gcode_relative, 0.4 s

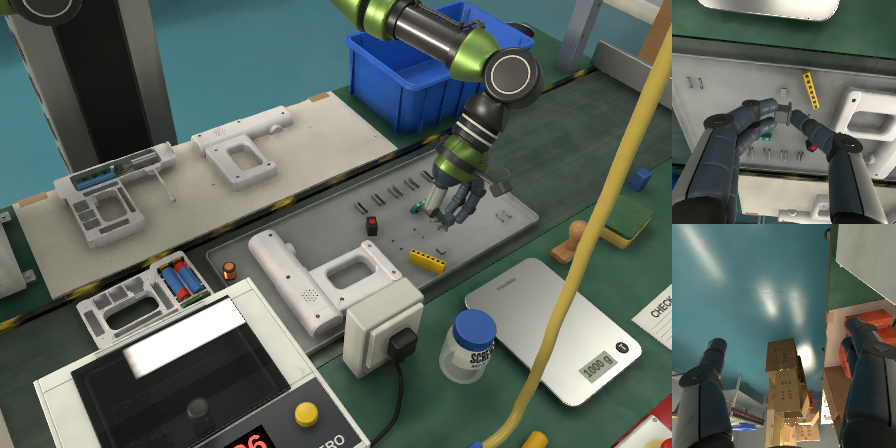R -4 -461 994, -4 -31 -95, 99 -14 0, 126, tips 0 -75 146, 12 74 147, -12 74 147. L 616 321 836, 0 3 -100, 1 -100 -3, 12, tips 0 14 145, 12 -15 147, -12 -15 146. Base. Camera 1018 -201 1469, -55 41 -72, 57 82 4

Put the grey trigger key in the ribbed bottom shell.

T2 G91 G1 X-9.4 Y-24.4 Z-1.2 A0.0 B0.1 C-3.0 S0.0
